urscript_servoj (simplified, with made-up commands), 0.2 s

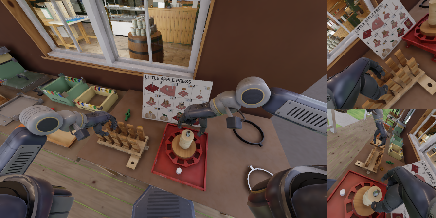R joints 69 98 -81 124 116 -58 -9, 330 -112 253, -15 8 -99, 44 90 0, 44, tips 15 6 125, 15 88 126, 6 43 74, -10 41 65, -22 39 59. L joints 89 63 -77 126 77 -79 1, 371 243 190, -4 -4 -100, -86 52 1, 25, tips 15 -28 123, 23 -68 125, 6 -68 125, -10 -40 65, -21 -39 59. Torso joints 563. Base. Camera 110 -2 641, 65 -2 -76, -2 -100 0
right: servoj([1.2024, 1.7062, -1.4082, 2.1567, 2.0331, -1.0082, -0.1532])
right: rq_move(138)
right: set_thumb([0.015, 0.006, 0.125])
right: set_index([0.015, 0.088, 0.126])
right: set_middle([0.006, 0.043, 0.074])
right: set_ring([-0.010, 0.041, 0.065])
right: set_little([-0.022, 0.039, 0.059])
left: servoj([1.5562, 1.0992, -1.3454, 2.2002, 1.3455, -1.3740, 0.0097])
left: rq_move(189)
left: set_thumb([0.015, -0.028, 0.123])
left: set_index([0.023, -0.068, 0.125])
left: set_middle([0.006, -0.068, 0.125])
left: set_ring([-0.010, -0.040, 0.065])
left: set_little([-0.021, -0.039, 0.059])
set_torso([0.563])
set_base([0.000, 0.000, 0.0000])

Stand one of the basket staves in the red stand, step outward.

right: servoj([1.1997, 1.7022, -1.4051, 2.1536, 2.0318, -1.0141, -0.1517])
right: set_ring([-0.010, 0.040, 0.066])
right: set_little([-0.022, 0.039, 0.060])
left: servoj([1.5692, 1.0643, -1.4198, 2.2558, 1.1703, -1.3494, 0.1450])
left: rq_move(168)
left: set_thumb([0.015, -0.023, 0.125])
left: set_index([0.023, -0.070, 0.126])
left: set_middle([0.006, -0.070, 0.125])
left: set_ring([-0.010, -0.040, 0.066])
left: set_little([-0.021, -0.039, 0.060])
